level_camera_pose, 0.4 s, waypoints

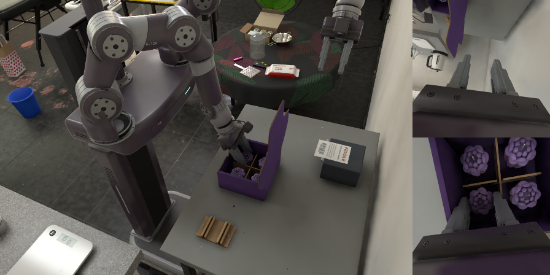R 48 823 728, 40 90 -18, -42 1 -91, 45. L 283 503 737, -32 71 -63, 90 1 -44, 40. Base. Camera 868, -7 70 71, 100 10 0
R512706432540590482458501409045 L571626434468571437590501456040 B500500500

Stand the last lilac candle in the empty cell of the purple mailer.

R512706432540590482458501409049
